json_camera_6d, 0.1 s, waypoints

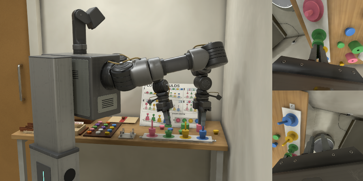R 334 166 1565, 1 98 17, 24 17 -96, 24. L 183 180 1740, 21 98 2, 57 -14 81, 8. Base. Camera 574, -1 -99 -17
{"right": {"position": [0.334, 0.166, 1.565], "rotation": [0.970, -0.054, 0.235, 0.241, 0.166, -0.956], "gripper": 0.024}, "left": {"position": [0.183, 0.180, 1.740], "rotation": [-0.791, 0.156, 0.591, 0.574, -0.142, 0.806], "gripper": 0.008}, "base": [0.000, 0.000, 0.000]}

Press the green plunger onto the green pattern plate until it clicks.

{"right": {"position": [0.334, 0.165, 1.565], "rotation": [0.971, -0.047, 0.236, 0.240, 0.168, -0.956], "gripper": 0.024}, "left": {"position": [0.185, 0.191, 1.740], "rotation": [-0.791, 0.155, 0.591, 0.574, -0.141, 0.806], "gripper": 0.000}, "base": [0.000, 0.000, -0.001]}
